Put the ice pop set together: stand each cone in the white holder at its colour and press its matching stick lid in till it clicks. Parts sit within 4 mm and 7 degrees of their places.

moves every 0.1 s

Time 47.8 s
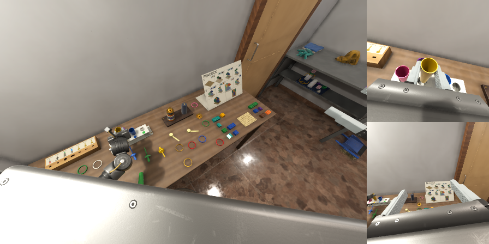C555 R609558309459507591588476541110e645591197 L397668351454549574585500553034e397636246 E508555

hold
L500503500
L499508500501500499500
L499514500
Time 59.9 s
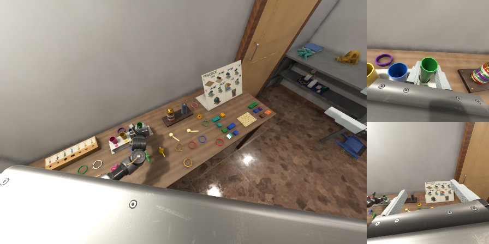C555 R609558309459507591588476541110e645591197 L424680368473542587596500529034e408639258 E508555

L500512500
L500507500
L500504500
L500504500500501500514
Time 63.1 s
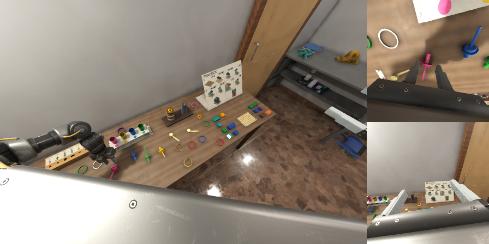C555 R609558309459507591588477541110e645591197 L392687305502599483599500511040e357590276 E508555

L499502501
L500500500500500500500
hold
hold
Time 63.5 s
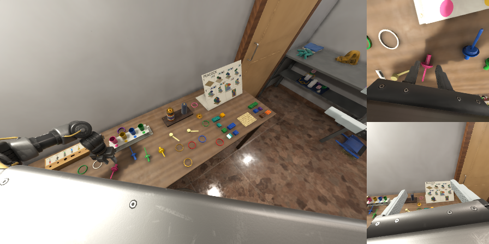C555 R609558309459507591588476541110e645591197 L391688306502599483599500512040e357591277 E508555

L501507499
L501514497500501500500
L501522495
L500526495500502500500
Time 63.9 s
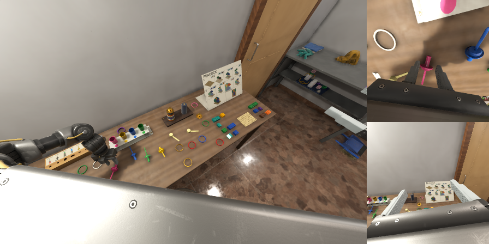C555 R609558309459507591588477541110e645591197 L392693305502598483599500511040e358593276 E508555

L500525495
L501520497
L501514498
L501509498
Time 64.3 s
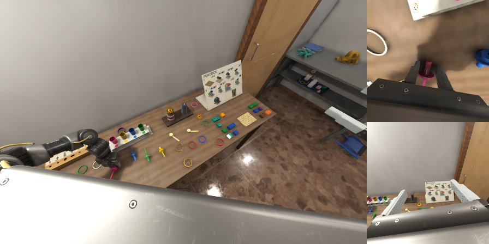C555 R609558309459507591588476541110e645591197 L392701303502598482600500510040e361598276 E508555

L500504499
hold
hold
L500499500500500500460
hold
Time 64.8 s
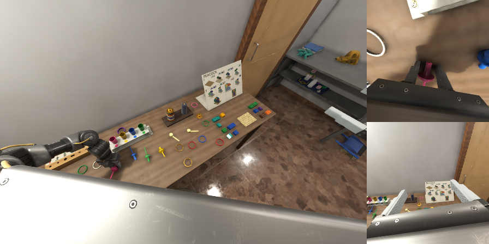C555 R609558309459507591588476541110e645591197 L392702303502598483600500510040e361599275 E508555

hold
hold
hold
hold
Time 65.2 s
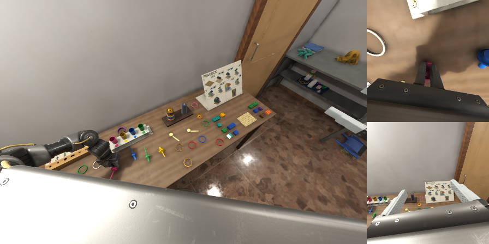C555 R609558309459507591588476541110e645591197 L392702303502598483600500510012e361599275 E508555

hold
hold
L499493501
L499483502501500500500
L499469506509500500500
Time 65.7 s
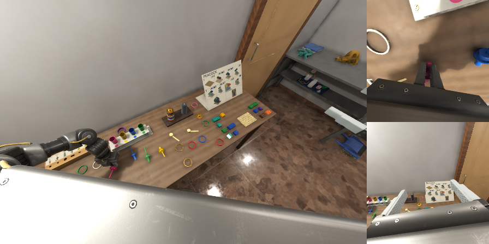C555 R609558309459507591588476541110e645591197 L392699303502599483600500510012e360597275 E508555

L498460510517500500500
L497456515526501501500
L497458519532501501500
L498464520532501500500
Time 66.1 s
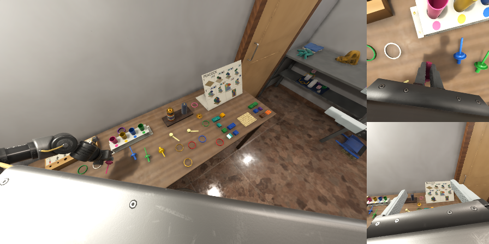C555 R609558309459507591588476541110e645591197 L391681310500598521600498508012e349579266 E508555

L497470519530501500500e486465476
L497475519528501501500e491481476
L496477519528500501500e496497476
L495478519529500501500e500513472
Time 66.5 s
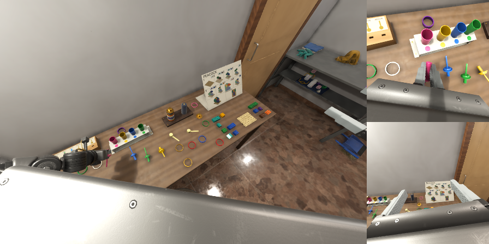C555 R609558309459507591588477541110e645591197 L390670318501583556600495506012e345570257 E508555

L494478519531500502500e505530461
L492476521535500503500e512545452
L490475524538499504500
L490476525540499504500
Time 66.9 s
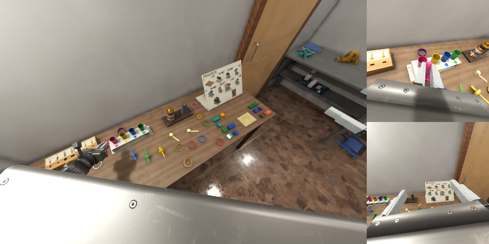C555 R609558309459507591588476541110e645591197 L388660327499547588600496504012e348584242 E508555

L492479526540499504500
L493483526539499504500
L495488525536499504500
L496494522529499503500
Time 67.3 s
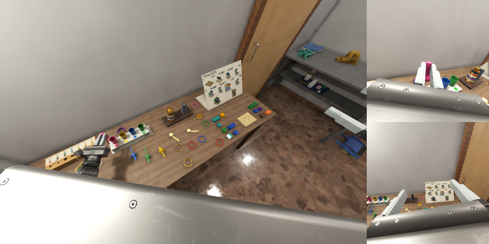C555 R609558309459507591588476541110e645591197 L385654337497496600600499503012e363608233 E508555

L498499519521500502500
L499502515513500501500
L500503510506500500500
L500502505
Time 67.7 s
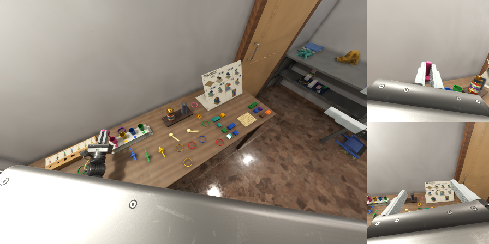C555 R609558309459507591588477541110e645591197 L385654343497480598600500503012e374621236 E508555

hold
hold
hold
L500504500
L499509500
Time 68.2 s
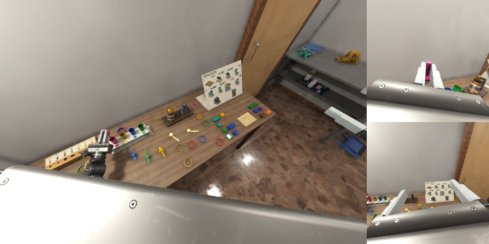C555 R609558309459507591588476541110e645591197 L385655343497480598600500503012e375621237 E508555

L500516500
L500522500
L500525500
L500525500
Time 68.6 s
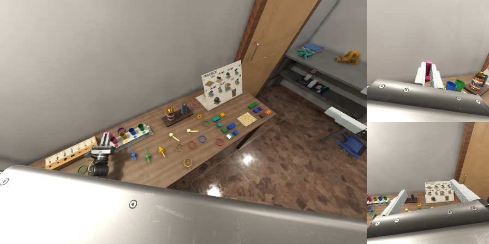C555 R609558309459507591588476541110e645591197 L384663343497480598600500503012e381626238 E508555

L500523500
L500519500
L500513500
L500510501
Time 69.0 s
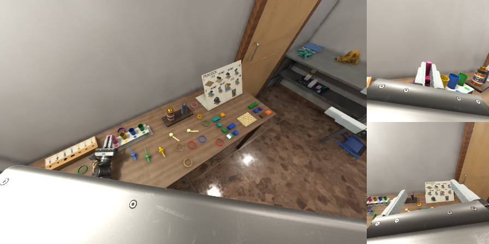C555 R609558309459507591588476541110e645591197 L384671343497480598600500503012e388631241 E508555

L500509501
L500509500499500500500
L500512499
L500515500497500499500
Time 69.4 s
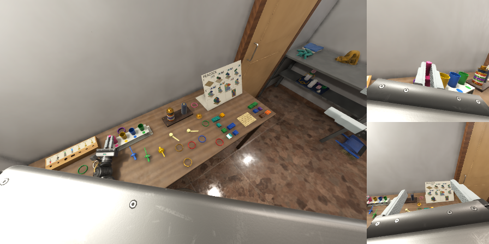C555 R609558309459507591588477541110e644591198 L384672344497479598600500503012e391633244 E508555

L500515501496500499500
hold
L499514501496500499500
hold
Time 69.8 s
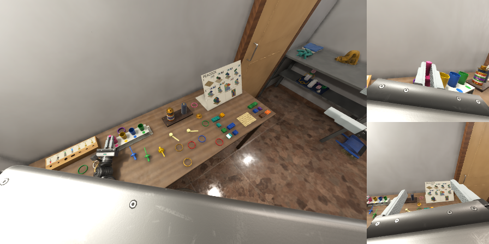C555 R609558309459507591588477541110e644592198 L384672344497478598600500503012e391633244 E508555

hold
L499508501497500499500
L499502501498500499520
L499501501
hold
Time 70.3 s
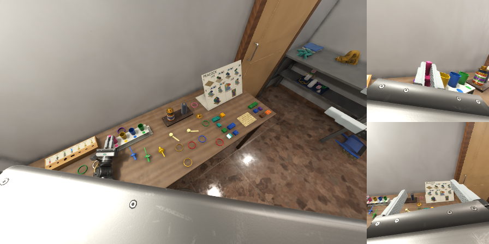C555 R609558309459507591588476541110e645591197 L384672343496480598600500504020e391633242 E508555

hold
L501498498
L501494494
L500490489500500498500
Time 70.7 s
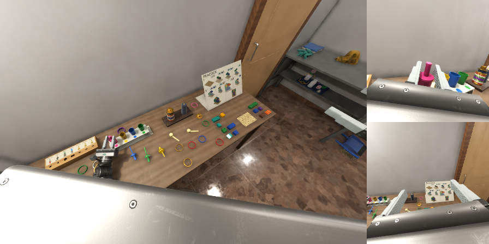C555 R609558309459507591588477541110e645591197 L384671342496480598600500504032e389632241 E508555

L501488485497501489500
L502487483493502479508
L505489484490501470500
L507492486489500465500
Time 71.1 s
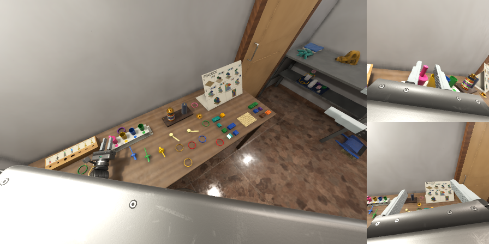C555 R609558309459507591588476541110e645591197 L386667336494490599596474503039e380624231 E508555

L508496488489499464500
L508499490489497464500
L509500491489495463500
L510501491490493463500e491488490
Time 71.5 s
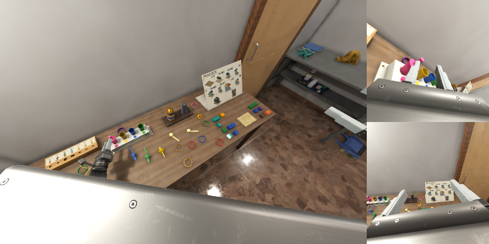C555 R609558309459507591588476541110e645591197 L389666331490510599570430515040e373617223 E508555

L511503491490491464500
L512504491491490465500
L512505491491488465500
L513506492491486465500
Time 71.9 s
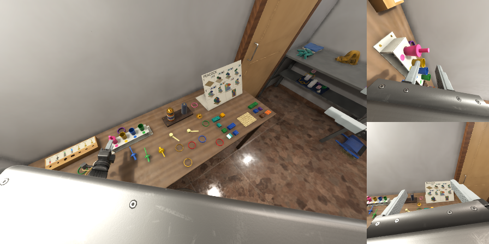C555 R609558309459507591588476541110e645591197 L394667328486530594524409533040e372614220 E508555

L514507491491484465500
L514508491492482466500
L514508491492481468500
L515509492492480469500
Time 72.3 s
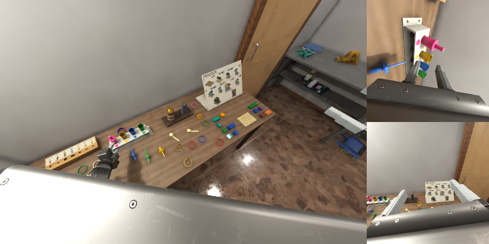C555 R609558309459507591588476541110e645591197 L400670324483549586470415543040e376616217 E508555

L516510492492478470500
L517510491493476471500e518515500
L518511491493474472500e522517501
L518512491493473473500e525519501
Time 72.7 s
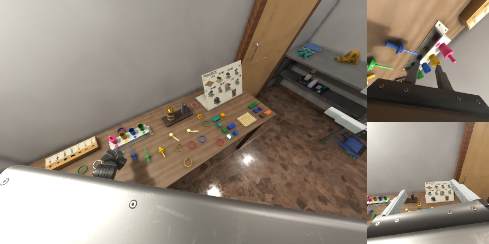C555 R609558309459507591588476541110e645591197 L406674321480563575430437535040e383622216 E508555

L518513491493472474500e532521500
L518513491494471475500e538523500
L519514491494470477500e546525502
L519514491494469479500e554526507
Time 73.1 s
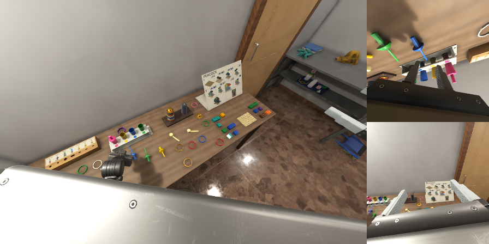C555 R609558309459507591588476541110e645591197 L414680317479579558403474500040e398631217 E508555

L518515492493469481500
L516515493494470483500
L513514494495474487500
L509512495496479491500e545513522
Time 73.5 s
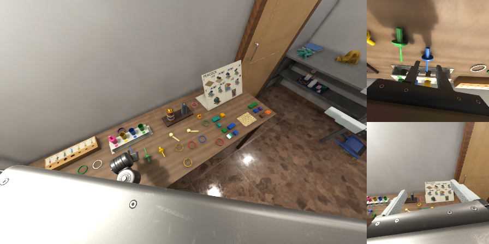C555 R609558309459507591588477541110e645591197 L421685313478588542408496460040e420640223 E508555

L505509497497486494500e537508515
L502507498498492497500e526504508
Le513501504
L499502500499499500500
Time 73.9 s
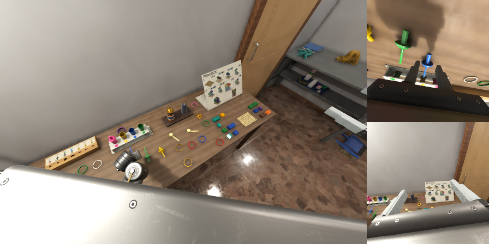C555 R609558309459507591588477541110e645591197 L423688313478591536415500448040e431642226 E508555

hold
hold
hold
L498505502
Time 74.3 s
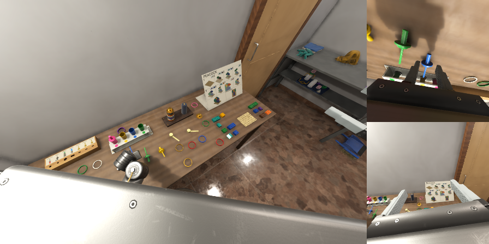C555 R609558309459507591588476541110e645591197 L423688313478591536415500448040e431643227 E508555

L496512505
L494520508
L494524509
L495524508
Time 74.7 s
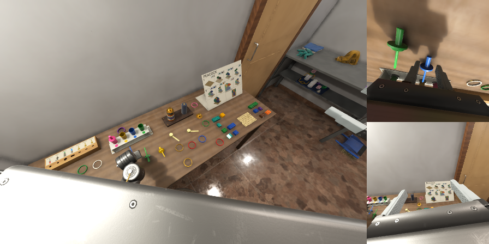C555 R609558309459507591588476541110e645591197 L420696316478591535415500448040e432642224 E508555

L497519507
L498512505501500500500
L498507503
L498504501
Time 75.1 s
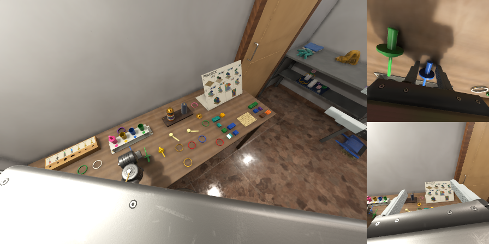C555 R609558309459507591588477541110e645591197 L419701318478591536415500448040e435642224 E508555

hold
L500500500
L500500500500500500460
hold
L500500500
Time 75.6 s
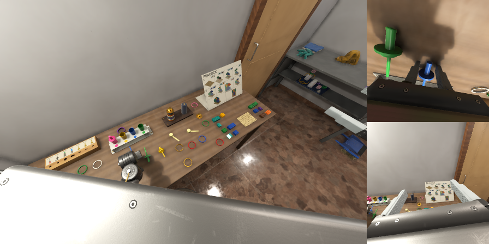C555 R609558309459507591588477541110e645591197 L419702318478591536415500448032e435642224 E508555

hold
hold
hold
hold
hold
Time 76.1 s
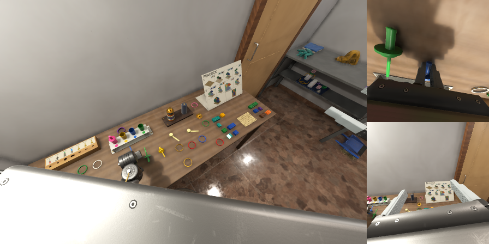C555 R609558309459507591588477541110e645591197 L419702318478591536415500448012e435642224 E508555

L500492500
L499483501500501501500
L498473504501509504500
L498466507502519508500
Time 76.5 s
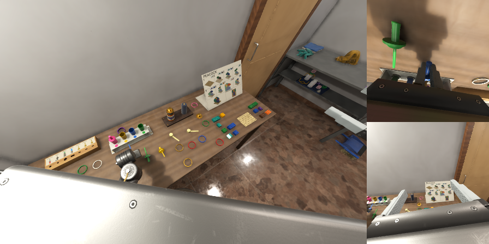C555 R609558309459507591588477541110e645591197 L419695319478590538412498452012e430642224 E508555

L498466509502527512500
L498468511503532515500
L498472512504533517500
L498474512504533519500
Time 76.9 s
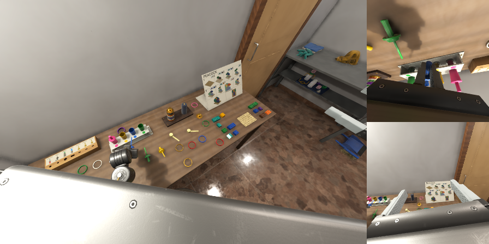C555 R609558309459507591588476541110e645591197 L418681323479583552403477497012e414639224 E508555

L498476512504533520500
L498478512504532521500
L498480513505531523500
L498481513505530524500
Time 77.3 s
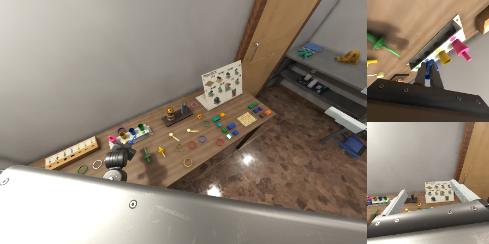C555 R609558309459507591588476541110e645591197 L417672329481573566423448535012e399634224 E508555

L497482513505528525500
L497483513506528527500
L497485513506526528500
L497485513506525529500
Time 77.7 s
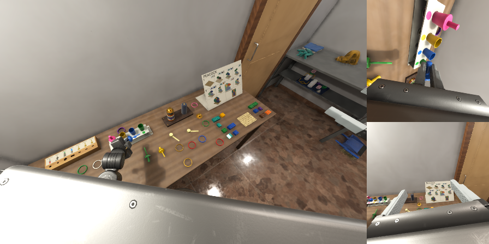C555 R609558309459507591588476541110e645591197 L416665334484560578466422553012e390630226 E508555

L497486514506524529500
L497486514506523530500
L497487514506521531500
L497488515507520533500
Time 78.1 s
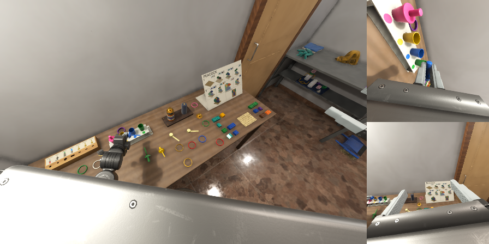C555 R609558309459507591588476541110e645591197 L415660339487548587513414550012e384627229 E508555

L497489515507519533500
L497490515508518534500
L496490515508516534500
L497492516508514535500
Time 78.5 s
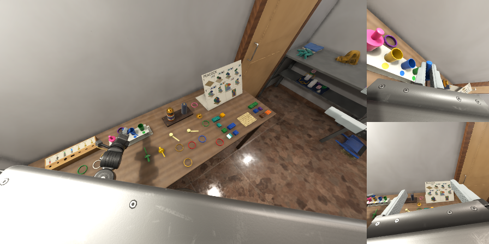C555 R609558309459507591588476541110e645591197 L413656346491531595568432529012e380625232 E508555

L497493517508513535500e495497515
L497494517509511535500e495498516
L497496517509510535500
L497498518509508533500
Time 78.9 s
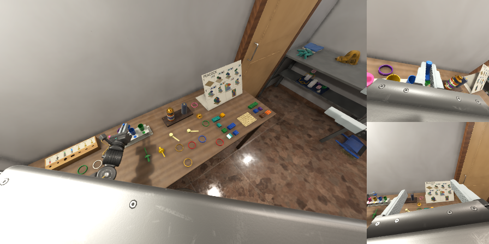C555 R609558309459507591588477541110e645591197 L412654353494515599595472510012e379624239 E508555

L497499517507506528500
L499502514506504522500
L499503511504502514500
L500504508502501507500
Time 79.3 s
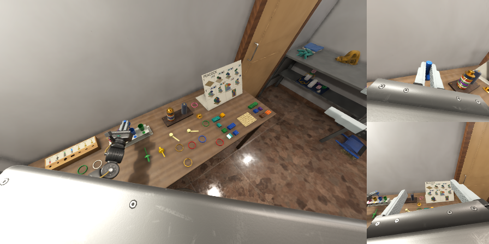C555 R609558309459507591588476541110e645591197 L412654358496506600600498504012e380626244 E508555

L500502504
L500501502500500501500
hold
L500500500
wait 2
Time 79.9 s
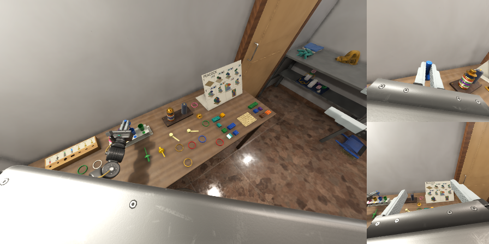C555 R609558309459507591588476541110e645591197 L412655360496505600600500504012e380626245 E508555

L500504500
L499509500
L500516500
L500522500
